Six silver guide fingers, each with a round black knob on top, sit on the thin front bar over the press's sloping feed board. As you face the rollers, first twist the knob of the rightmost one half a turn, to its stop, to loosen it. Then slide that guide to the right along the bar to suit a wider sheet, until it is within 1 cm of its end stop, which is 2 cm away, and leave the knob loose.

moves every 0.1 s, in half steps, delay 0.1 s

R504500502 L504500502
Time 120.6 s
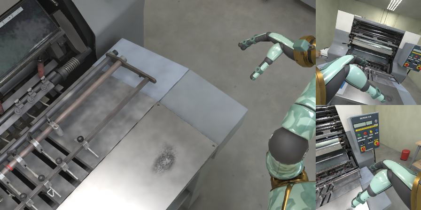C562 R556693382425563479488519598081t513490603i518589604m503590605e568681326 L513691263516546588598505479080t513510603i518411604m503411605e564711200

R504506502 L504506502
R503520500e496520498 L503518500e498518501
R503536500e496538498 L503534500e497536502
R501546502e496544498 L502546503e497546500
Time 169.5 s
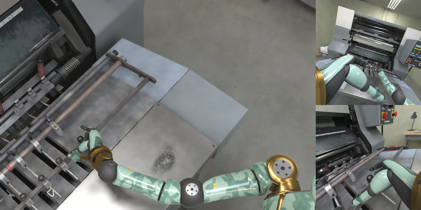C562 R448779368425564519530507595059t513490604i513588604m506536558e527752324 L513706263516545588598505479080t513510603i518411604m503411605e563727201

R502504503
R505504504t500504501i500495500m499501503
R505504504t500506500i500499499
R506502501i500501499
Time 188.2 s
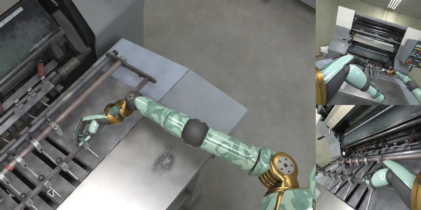C562 R451778365461536415417526549000t517542602i515550603m503538559e531744359 L513706263516546588598505480080t513510603i518411604m503411605e564728200

R504498495500502500500t500506497i501494498m500501503
R502498496502508499500t500499500i500501500m500501501
R504496499503518498500t500499500i499502500
R504496502505528496500t500498499i500503500e495462459
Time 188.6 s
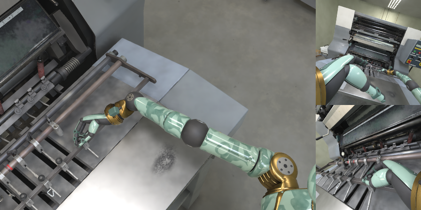C562 R451778365459537417419526552000t517539603i515551603m504538559e531742358 L513706263516546587598505480080t513510603i518411604m503411605e564727201

R504496505510538493500t500498499i500504500
R505496506513546490500t498484500i499511501m501499501
R508496504513552490500t496481501i498510502
R508498501513552490500t496481500i499505501
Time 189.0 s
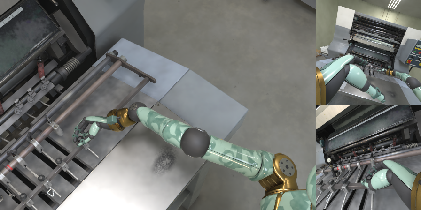C562 R450778366440545434438526574003t516532603i515557604m504539560e531731347 L513706263516546587598505480080t513510603i518411604m503411605e564727200

R506500498512550489500t498492501i499499501m501499502
R504502495512550489500t499499500i499497500 L504500499
R502504493513548490500
R501500494512546493500 L503500500
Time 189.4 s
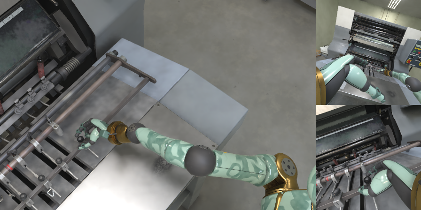C562 R450778367424555466474522594020t513517604i513561605m505537562e532726333 L513706263516546587598505480080t513510603i518411604m503411605e564727200

R500494497514546495500
R506498501513550490500
R506506501510546490500
R504506499508538491500
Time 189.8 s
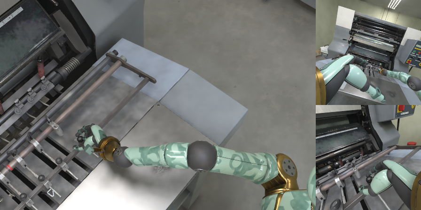C562 R449778367421561501510512599017t513518604i513560605m505537562e532726337 L513706263516546587598505480080t513510603i518411604m503411605e564727200

R504504499505528494500
R506502501505518496500
hold
R507500502500502500500m500499500
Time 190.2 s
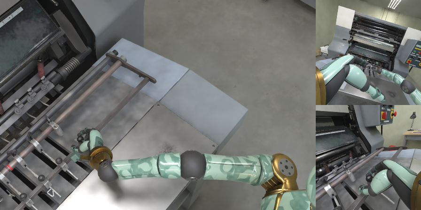C562 R449779368426564521532506594017t513518604i513560605m505537562e528737335 L513706263516546588598505480080t513510603i518411604m503411605e564727200

hold
hold
R508502501
hold
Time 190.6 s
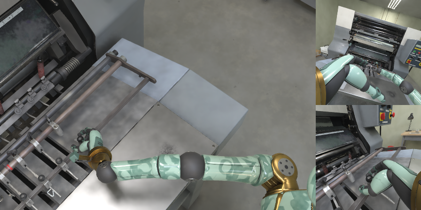C562 R449779368427565522533506594017t513518604i513560605m506536562e528738335 L513706263516546588598505480080t513510603i518411604m503411605e564727200

Rt500504500i500496500
hold
R506500501i500496500
Rt500503500i500496500
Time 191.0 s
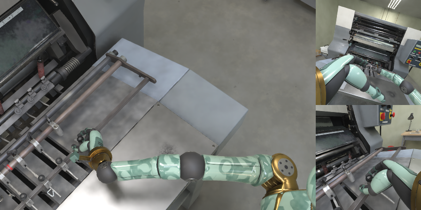C562 R449779368427565521533506594013t513521604i513557605m506536562e528738335 L513706263516546588598505480080t513510603i518411604m503411605e564727200

Ri500496500
Rt499503500i500496500
Ri500496500
Rt500503500i500499500
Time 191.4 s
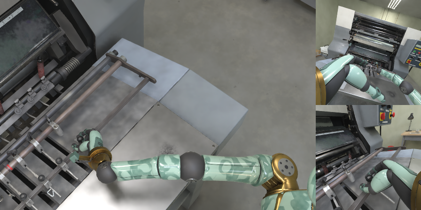C562 R449779368427565522533506594008t513524604i513553605m506536562e528738335 L513706263516546588598505480080t513510603i518411604m503411605e564727200

Rt500503501i500501500
Rt500503501i500501500
Rt500504500
Rt500506500
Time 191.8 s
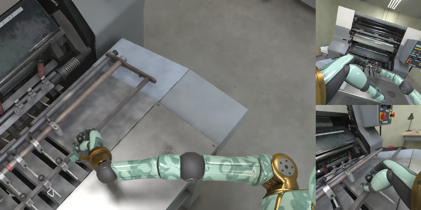C562 R449779368427565522533506594005t513527605i513553605m506536562e528738335 L513706263516546588598505480080t513510603i518411604m503411605e564727200

Rt500506500
Rt500505500
Rt500505500
Rt501506498i501493498
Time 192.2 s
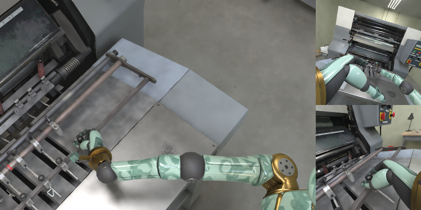C562 R449779368427565521533506594000t513533605i513554606m506536562e528738335 L513706263516546588598505480080t513510603i518411604m503411605e564727200

Rt501514494i502484495m500500498
Rt502520490i504478491m500500497
hold
Ri503483493m500500497
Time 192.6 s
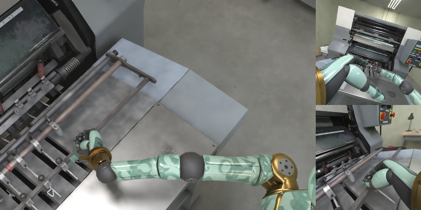C562 R448779368427565521533506594000t513537604i513549604m506536560e528738335 L513706263516546588598505480080t513510603i518411604m503411605e564727200

hold
R507498500m500500497
hold
R509500498t502518491m500500498
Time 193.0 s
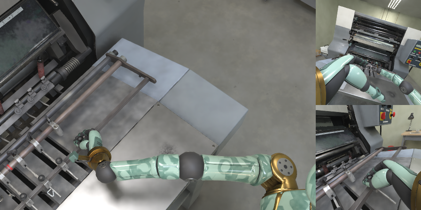C562 R448779368427565521533507594000t513537603i514548604m506537557e527739335 L513706263516546587598505480080t513510603i518411604m503411605e564727200

Rt503521489i504481491m500500498
Rt502517492i503484494m500500498
Rt501509496i502491497m500500498
Rt501510496i501491497m500501498
Rt501513494i500487495
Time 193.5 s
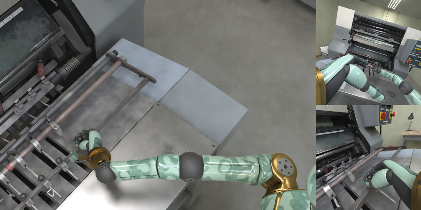C562 R448780368427565521533507594000t514538603i516548604m506537553e527739335 L513706263516546587598505480080t513510603i518411604m503411605e564727200

Rt501515493i501485494
Rt501509496i501490497
hold
Rt501510496
Rt501510496
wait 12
R513496498
R518494497
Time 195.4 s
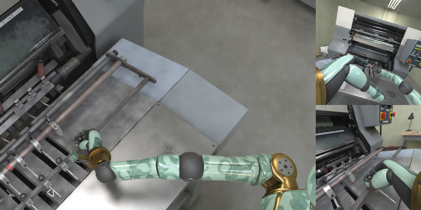C562 R448780368427565521533507594000t514537603i514549604m506538552e527739335 L513706263516546587598505480080t513510603i518411604m503411605e564727200

R519492496t501511496i501488496
R524490495t502514494i502485494
Rt502517492i503482492
Rt502521490i503480490
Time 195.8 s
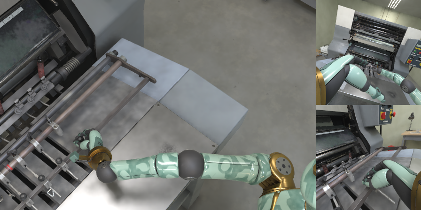C562 R448780368427565521533507594000t515537603i515548604m506538552e529735334 L512706264516546587598505480080t513510603i518411604m503411605e564727200

Rt502523488i504478489
R522490493501502502500t503525486i505477488
Rt502525486
hold
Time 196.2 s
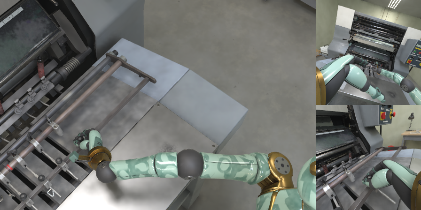C562 R448780368427565521533507594000t515538603i514547604m506538552e529733334 L512706264516546587598505480080t513510603i518411604m503411605e565727200

Rm499497503
Rm499500507
Rm499500508
Rm500500507
Rm500500506
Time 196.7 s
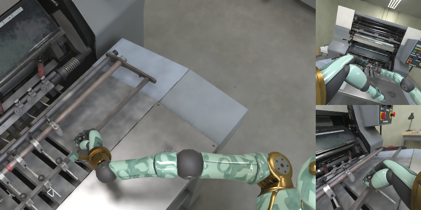C562 R448779368427565521533507594000t515538603i514547604m505537558e529733334 L512706264516546587598505480080t513510603i518411604m503411605e566727199

R524490495m500501508
Rm500503509
Rm499503509
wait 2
R519492498500492503500
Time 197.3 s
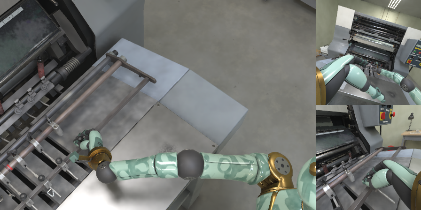C562 R448779368427565521533507594000t515537603i514548604m504536562e529733334 L512706264516546587598505480080t513510603i518411604m503411605e565727199

R514494499496482505500
R511496502495474506500m501499505
R507498502493468508500m502499505
R507498502492466509500
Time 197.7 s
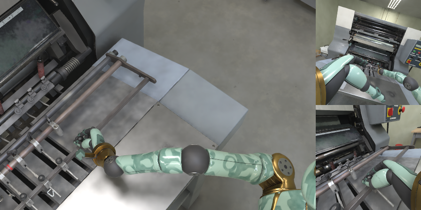C562 R448779367423563508518510598000t515537603i514548604m505535561e531729335 L513706263516546587598505480080t513510603i518411604m503411605e565727200

R508498501492466509500m501501507e506488508
R508498501492466506500m500503509
R510502503492466506500m498503510
R512504503491466504500
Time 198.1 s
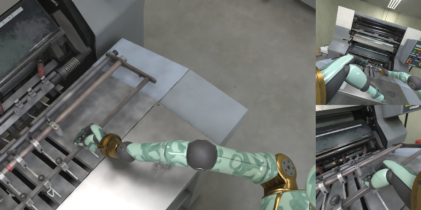C562 R449779367421558483492517598000t516537603i514547604m507534561e533724337 L513706263516546587598505480080t513510603i518411604m503411605e564727200

R511502502491466504500e484538462
R510500503492466509500e485534486
R510500503492466509500e489522518
R508500504492466509500
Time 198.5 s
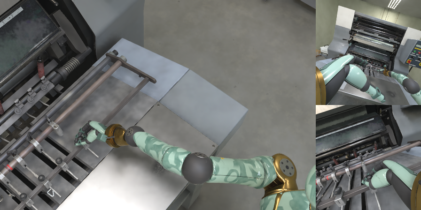C562 R449779366426554460466522592000t516537603i514547604m505534561e531729331 L512706263516546588598505480080t513510603i518411604m503411605e564727200

R508500504490466507500
R507500502490466507500m500500506
R507500502490466507500
R507500502492468509500m500501507
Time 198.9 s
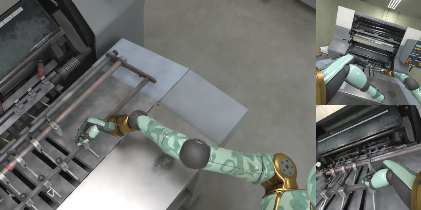C562 R450779366436546438443525578000t516537603i514547604m505534561e530731340 L513706263516546587598505480080t513510603i518411604m503411605e564727200

R506498501492468509500m500502509
R504498499492466506500m500504510
R506498501492468506500
R506500501492474506500
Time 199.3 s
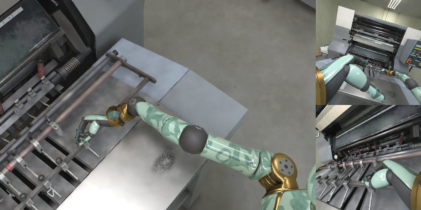C562 R451779366453539421424526559000t516537603i514547604m505534562e530738352 L513706263516546587598505480080t513510603i518411604m503411605e564727200

R506500501495480504500
R507500500497490502500
R506500498498498501500
hold
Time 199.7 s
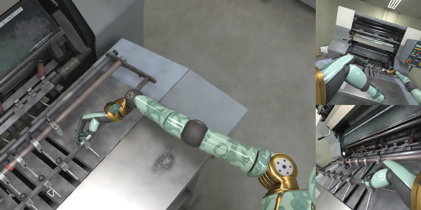C562 R451778366462535415416526548000t516537603i514547604m505534562e532747360 L513706263516546587598505480080t513510603i518411604m503411605e564727200

hold
R506498501t500513494i502488495m500500503
R508498504t500499500i500499500m500501501
R510498503500502500500t500499500i500501500
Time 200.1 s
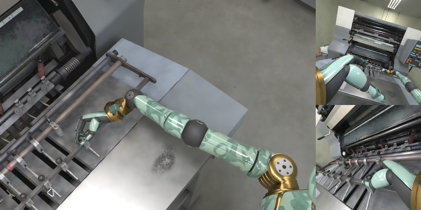C562 R451778366462536415416526549000t516536604i514547604m505534561e532747361 L513706263516546588598505480080t513510603i518411604m503411605e564727201

R508496501500506500500t500499500i500503500
R507496500503514498500t500498500i500503500
R506496498505524496500t499489500i499509501
R505496496510536493500t498485500i499513501m500501501e491452437
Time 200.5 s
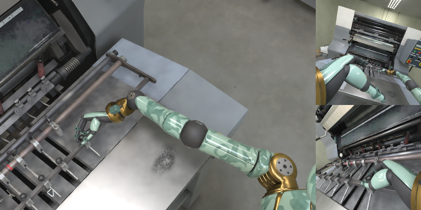C562 R451778367455537419421526555000t515532604i514551604m505535562e531743358 L513706263516546587598505480080t513510603i518411604m503411605e564727200

R505496496513548490500i499509501
R506496495513554490500t498494500i499502500m500501500
R506498495512554489500
R505500494513552488500
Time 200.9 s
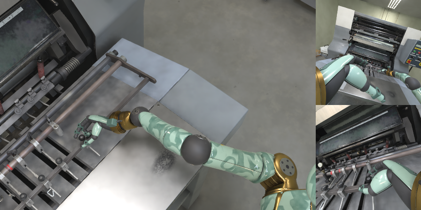C562 R451778368433547443448525582017t513519604i513561605m505536563e530731342 L513706263516546587598505480080t513510603i518411604m503411605e564727201

R505502494513552488500i500499500
R505504496510544490500
R504506499508534494500
R503500500508530497500
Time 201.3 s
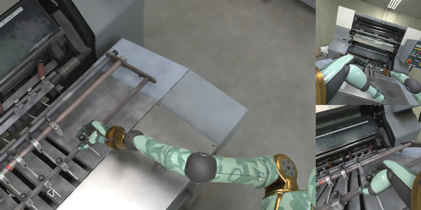C562 R450779367422557474482520596016t513519604i513560605m505536562e532727331 L513706263516546588598505480080t513510603i518411604m503411605e564727201

R503496500508530497500e503492558
R506500501508530494500
R503504500508528494500
R503506498505522494500
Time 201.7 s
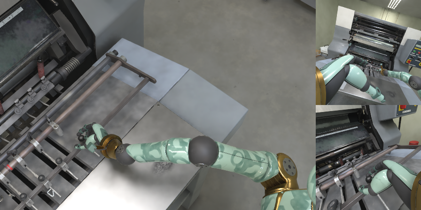C562 R450778368420560496505514599016t513519604i513560605m505536562e533724339 L513706263516546587598505480080t513510603i518411604m503411605e564727201

R506504498502512496500
hold
R506500501501502502500
hold
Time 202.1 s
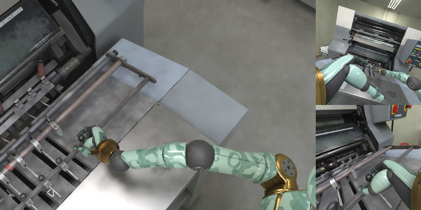C562 R450779368422562503514512598016t513519604i513560605m505536562e532727338 L513706263516546588598505480080t513510603i518411604m503411605e564727200

R504500502500500500500
hold
hold
Rt500505500i500495500
R503500500
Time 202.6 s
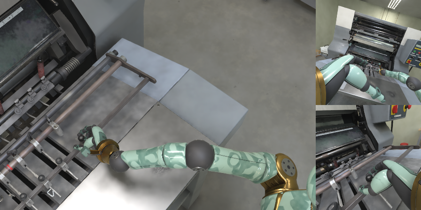C562 R449779368422562504514512598016t513519604i513560605m505536562e531727338 L513706263516546588598505480080t513510603i518411604m503411605e564727200

Ri500495500
R503502500t500504500i500495500
R500504500t500504500i501495500
Ri501495500
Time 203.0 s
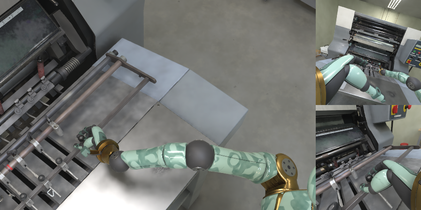C562 R449779368422562504514512598009t513524604i513554605m505536562e531728338 L513706263516546588598505480080t513510603i518411604m503411605e564727200

Rt500504500i500500499
Rt500504500i500501500
Rt499504500i499502500
Rt500504500
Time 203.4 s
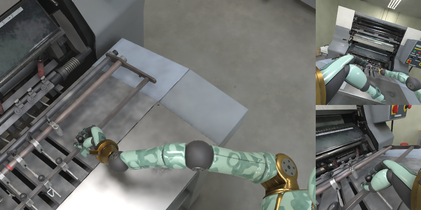C562 R449779368422562504514512598003t513529604i513552605m505536562e531728338 L513706263516546588598505480080t513510603i518411604m503411605e564727201

Rt500504500
Rt500504500
hold
Rt500507497i501493498m500500499
Rt502516493i503483494m500500498
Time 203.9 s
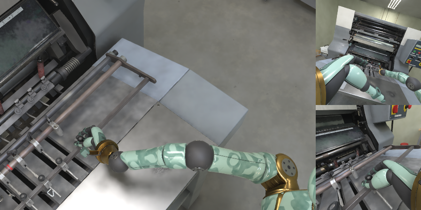C562 R449779368422562504514512598000t513533605i513553605m505537562e531728338 L513706263516546588598505480080t513510603i518411604m503411605e564727201

R501502502t503525486i505474487m500500497
Rt502519491i503481492m500500497
Ri502486494m500500498
Rt501519491i501486494m500500498
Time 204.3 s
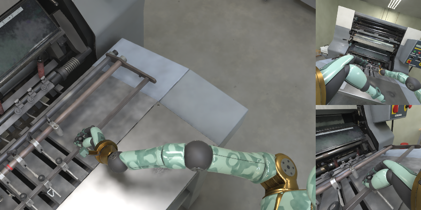C562 R448780368422562504514512598000t514536603i514546603m505537559e531729338 L513706263516546588598505480080t513510603i518411604m503411605e564727201

Rt502521489i501483492m500500498
R506500501t502517492i502487495m500500498
Rm500500498
Rm500500498
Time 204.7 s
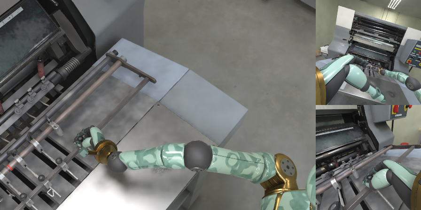C562 R448780368422562504514512598000t513537603i514546603m505538556e531729338 L513706263516546588598505480080t513510603i518411604m503411605e564727200

Ri503486494m500500498
Rt501510496i501493497m500500498
R508500501t501509497
R508500501t501512495i500490496
Rt501511496i501491497
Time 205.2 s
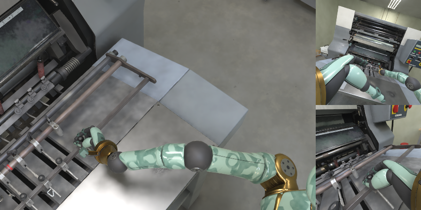C562 R448780368422562504514512598000t513536603i514547604m505538553e531729338 L513706263516546588598505480080t513510603i518411604m503411605e564727200

Rt502512495i502490497
Rt502515493i502487495
Rt502517492i503484493
Rt503521489i504480490
Rt503523487i504478488
hold
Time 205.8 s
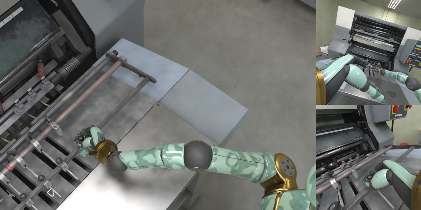C562 R448780368422562504514512598000t514538602i514546603m505538553e531728338 L513706263516546587598505480080t513510603i518411604m503411605e564727200

Ri504479489
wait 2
R507498500497490502500
R507498500496480505500
R507498500495472506500
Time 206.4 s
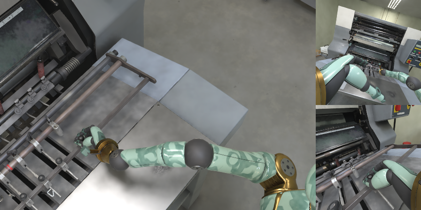C562 R448780368421561499509514599000t514538602i515546603m505538552e531727339 L513706263516546587598505480080t513510603i518411604m503411605e564727200

R508498497493468508500t502519490i503482491
R508498497493470508500t502517492i502484493
R509500498494474505500t502514493i502487494e502498516
R512502499494474502500
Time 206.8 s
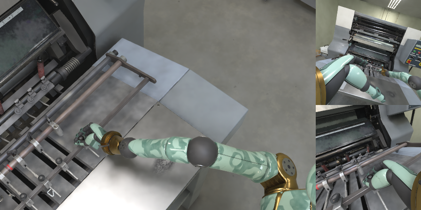C562 R448779367421557478486518597000t514538602i516546603m505538552e533724339 L513706263516546587598505480080t513510603i518411604m503411605e564727200

R512502499492470503500t502517491i501484492
R510500500492466506500t502516493i502485494
R510500500492464509500t502518491i503482492
R509498498492464509500t502521489i502480490
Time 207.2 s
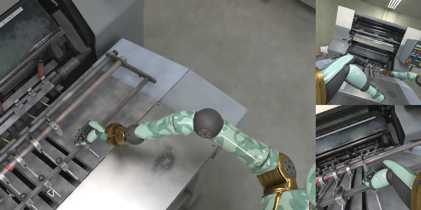C562 R449779366427552456463523590000t515538602i515547603m505538552e538723357 L513706263516546587598505480080t513510603i518411604m503411605e564727200

R508498497493464508500t503522487i504478488
R508498497493462508500t503522488i504478489
R508498497493462508500
R508498497493464508500
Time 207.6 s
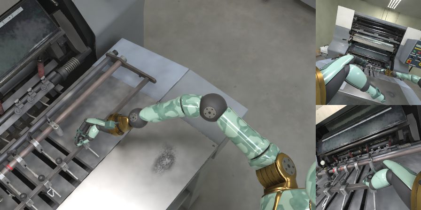C562 R450779365439545434438526574000t514538602i514546603m505538552e543732371 L513706264516546587598505480080t513510603i518411604m503411605e564727200

R508498497490466507500t502518490i503482491
R508498497492466506500t502516492i503484493
R506498498495472506500t501514493i502486494
R508498497496480505500
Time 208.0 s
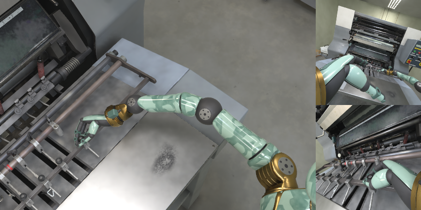C562 R450779365457538418420526554000t514538602i514546603m505538552e541742374 L513706263516546587598505480080t513510603i518411604m503411605e564727200

R508500497497490502500
hold
R509498496
hold
